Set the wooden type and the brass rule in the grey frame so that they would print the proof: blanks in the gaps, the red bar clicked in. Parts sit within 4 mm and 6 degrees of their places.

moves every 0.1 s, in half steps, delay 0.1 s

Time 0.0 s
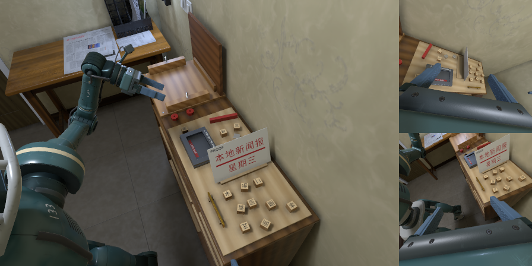C548 R491642283479565574598510518110e466651195 L460628411586552496519463409110e375664420

hold
R500494500 L500496500
R500482500e500482500 L500482500e500482500
R500466500e500466500 L500466500e500466500
R500452500e502454501 L500452500e502452501
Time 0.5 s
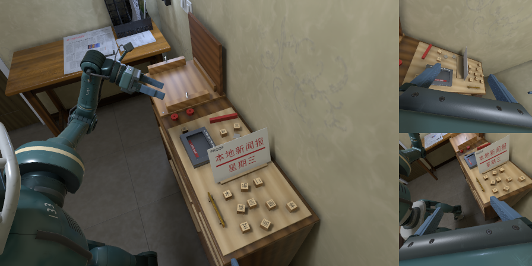C548 R491639283479564574598510518110e467650195 L460625411586552496519463409110e375663420

R500448500e503452503 L500448500e502448504
R500452500e502456501 L500452500e500452503
R500460500e500460500 L500458500e500458500
R500462500e498460499 L500460500e498460499
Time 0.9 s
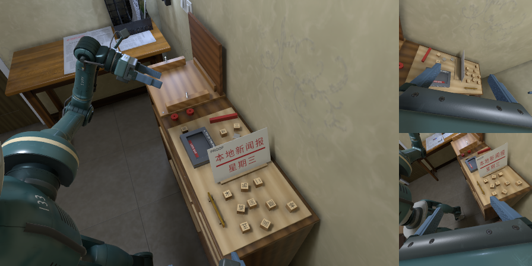C548 R491629283479565574598510518110e467640195 L460615411586552496519463409110e375653421

R500458500e500456500 L500458500e500458500
R500460500e500458500 L500460500e500460500
R500468500e497464497 L500470500e498470496
Re495478496 L500486500e498484493
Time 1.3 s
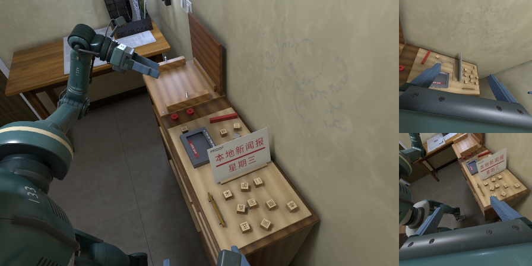C548 R491620283479565574598510518110e467631195 L460606411586552496519463409110e375644420

hold
R500500500 L500500500
hold
hold
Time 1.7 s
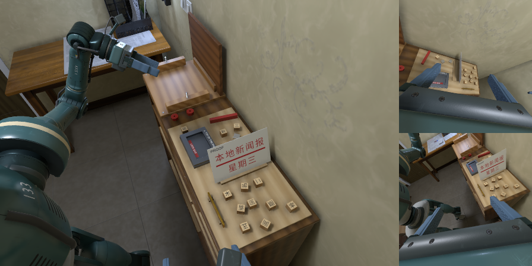C548 R491619283479565574598510518110e466629195 L460605411586552496519463409110e375642420

hold
B500503496
B501509488
B503516478
B504523470
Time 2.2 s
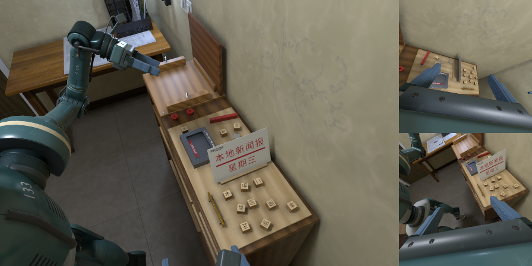C548 R491619283480564574598510517110e465629195 L462605411586552495517463409110e377642421

B505528463
B505532457
B506534454
B506535453
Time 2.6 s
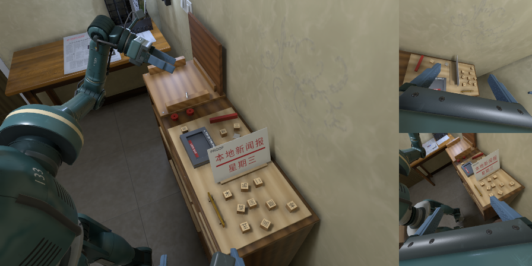C548 R490619283488564575599510507110e455629198 L474605414585552487508463408110e391642432

B506534455
B505531458
B504527464
B503522471
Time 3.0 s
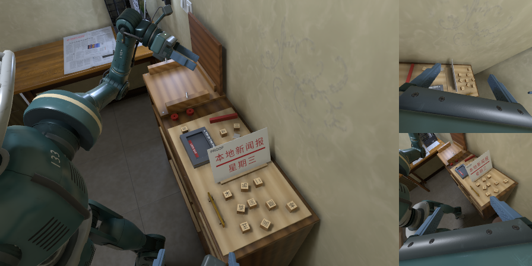C548 R489619283498565576599510494110e443629204 L491605415582552475496463407110e410642444

B503515479
B502508488
hold
hold
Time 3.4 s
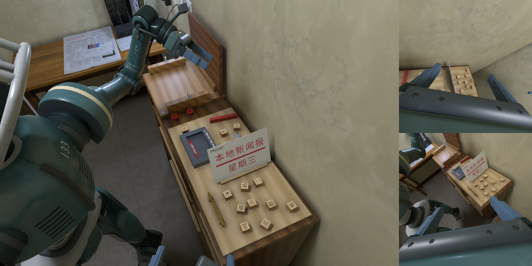C548 R489619283503565576599510487110e437629207 L499605415580552470490463408110e421642449

hold
hold
hold
E508501
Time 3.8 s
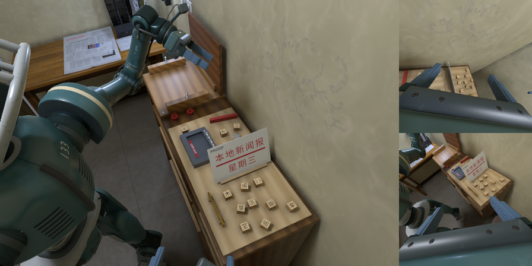C548 R489619283503565576599510487110e438629207 L499605414580552470490463408110e421642449

E529505
E554509
E567512
E558510
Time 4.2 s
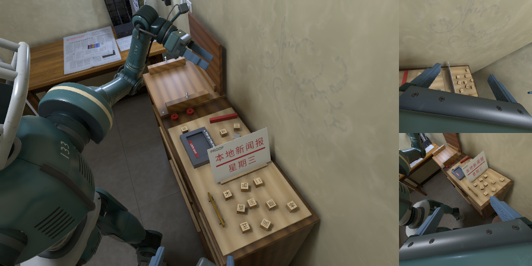C548 R489619283503565576599510487110e438629207 L499605414580552470490463408110e421642449

hold
hold
hold
hold
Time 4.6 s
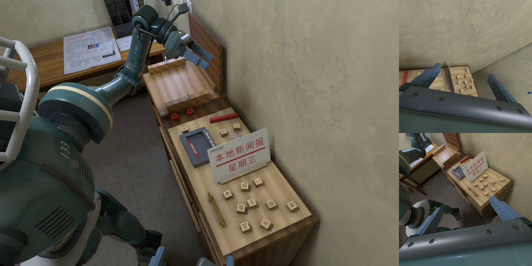C548 R489619283503565576599510487110e438629207 L499605414580552470490463408110e421642449

hold
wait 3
L501502498
L505506496499502502500
L509510495e508506496
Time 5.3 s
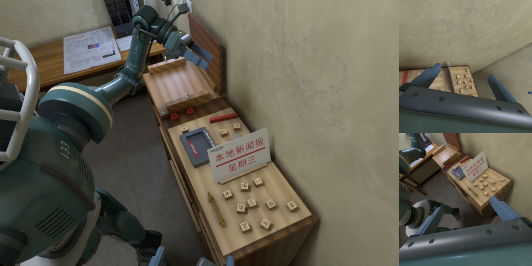C548 R489619283503565576599510487110e438629207 L499605414580552470489463408110e421642449

L513514493499504504500e511510496
L516518489499506504500e512510494
L519522485499506504500e513514493
L522526482498508503500e519514489
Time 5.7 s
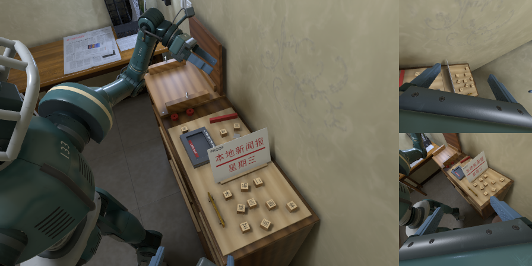C548 R489619283503565576599510487110e438628207 L502609412578553467487462409110e423643448

L526530477498510506500e521516489
L529534472498510506500e527514485
L531536463499512507500e529514485
L533538457499514507500e532514482
